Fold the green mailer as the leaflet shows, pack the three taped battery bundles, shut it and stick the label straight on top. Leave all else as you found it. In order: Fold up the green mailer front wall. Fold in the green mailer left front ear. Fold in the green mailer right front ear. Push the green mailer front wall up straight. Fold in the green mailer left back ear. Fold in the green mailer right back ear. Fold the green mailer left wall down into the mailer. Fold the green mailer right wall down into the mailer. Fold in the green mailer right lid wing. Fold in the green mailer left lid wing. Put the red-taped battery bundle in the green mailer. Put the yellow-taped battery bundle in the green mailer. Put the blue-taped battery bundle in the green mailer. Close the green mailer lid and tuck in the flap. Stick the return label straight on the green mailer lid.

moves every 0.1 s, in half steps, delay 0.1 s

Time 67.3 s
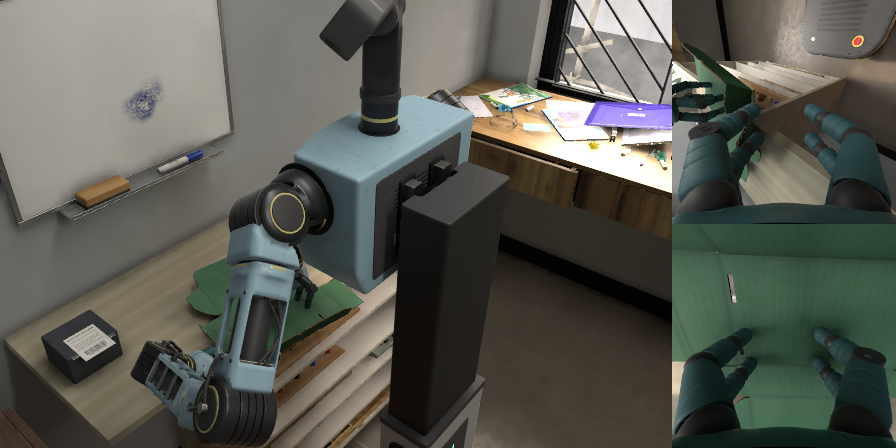C533 R471747541495600505426499433064t518459631i519539631m481541631r481460631e540679575 L439742482539575554455566440042t519527631i519469631m481471631r481531631e462670399

Ri500498501 L490468544497538500500t500497500i500506500m500505500r500494500
Ri500499500m500504500 L495470550498528499500t500498499i500503499m500503499r500496499
L496472554t500493498i500508497m500509497r500491497e475520539
L502474557503506497500t500490497i500513495m500513495r500486495
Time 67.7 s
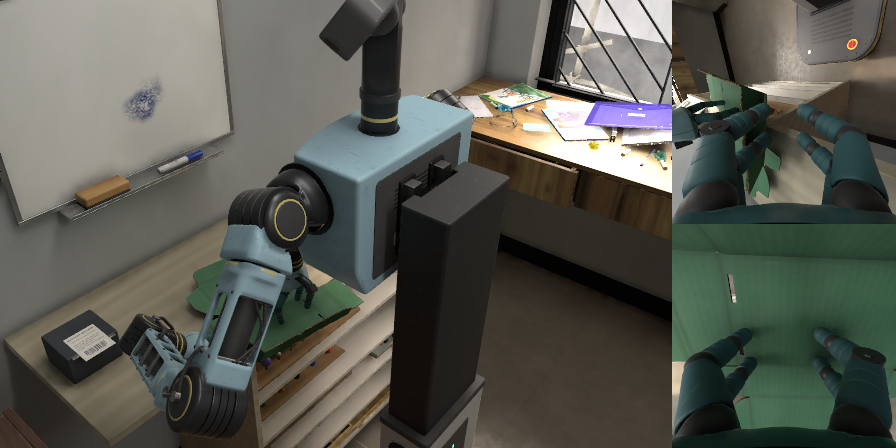C533 R471747541495600505426499433064t518459631i519539631m481541631r481460631e540679575 L438737488549576543443565451026t519521631i519479631m481480631r481522631e452672405

Rt500503499r500505500 L504474558504498495500t500492498i500511496m500510497r500489496
L508478559504496495500t500504502i500495502m500495502r500503502
Ri500499501m500503501 L511478559504494495500i500489504
Ri500499501r500504501 L517482558505496494500t500507502i500486505
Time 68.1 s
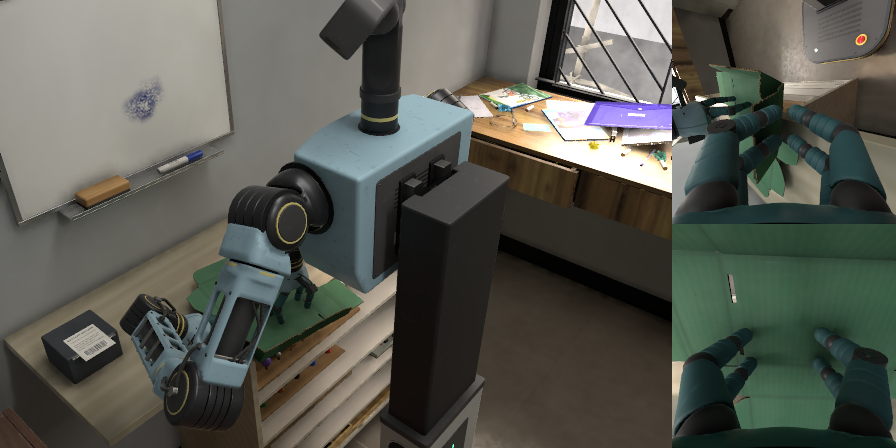C533 R471747541495600505426499433064t518460631i519540631m481541631r481460631e539678575 L439732496551574543443567453007t519513629i519490627m481490628r481512628e450675410

L519482555506496492500i500489503
L521486546i500492502
Rt500502501m500502501 L519490534503498497500r500501500
Ri500500501 L499490510496498505500
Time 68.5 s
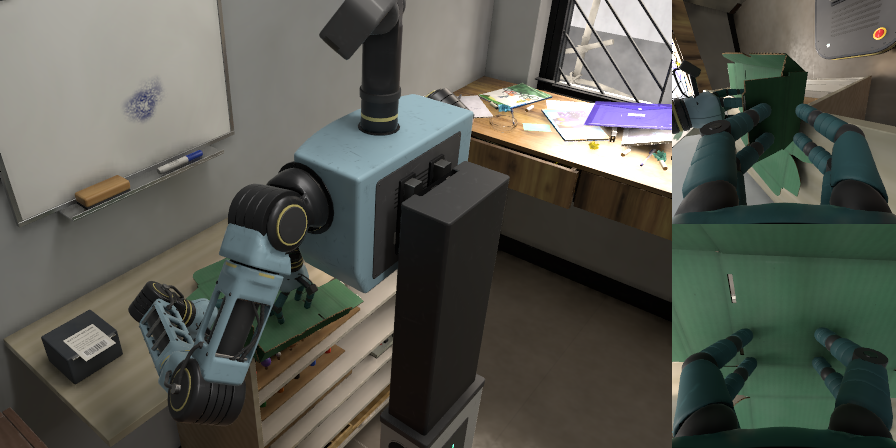C533 R471747541495600504426499433063t518460630i519540631m481541631r481460631e540678575 L442729505553571546446570453026t519520631i519478632m481481631r481519631e450678414

Rr500504502 L476490485490500512500
Rt501502501i500500501 L462484474482500521500i500498501
R500526503 L462478474477500525500i500499500
R500508503t501501500 L471472481474500528500i500501500
